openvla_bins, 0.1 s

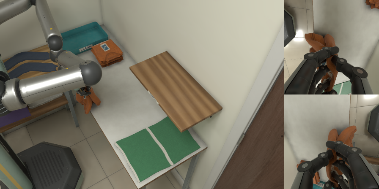R -307 -25 1560, 27 39 88, -80 60 -2, 1, tips 0 -4 143, 23 -3 144, 0 14 148, -23 2 146. L -359 -92 1618, 33 47 82, 78 -62 4, 4, tips 0 8 144, 23 6 143, 0 -14 147, -23 -1 146. Base. Camera 2130, 1 -62 -78

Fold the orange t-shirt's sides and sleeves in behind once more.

128 128 128 128 128 128 0 128 128 128 128 128 128 128 128 128 128 128 128 128 128 128 128 128 128 0 128 128 128 128 128 128 128 128 128 128 128 128 128 128 128
